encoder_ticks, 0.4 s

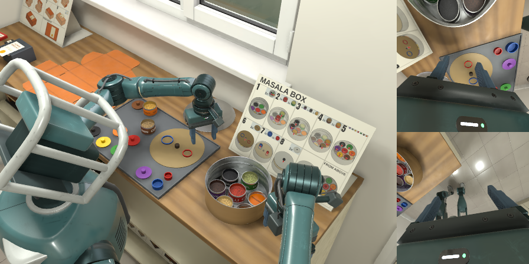R joints 115 49 -92 98 -71 105 -129, 442 -237 290, 0 0 -100, 0 -100 0, 110. L joints 80 48 -70 93 84 -102 -55, 499 264 143, 1 -1 -100, -99 14 -1, 61. Torso joints 398. Base. Camera 86 -553 1035, 31 65 -69, 90 -43 0
3359,2609,1005,3166,1243,3239,584,110,2953,2600,1250,3104,2999,890,1418,61,398,0,0,2048

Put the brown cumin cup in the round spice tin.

3359,2609,1005,3166,1243,3239,584,110,2897,2778,1276,3175,3013,923,1313,61,398,0,0,2048
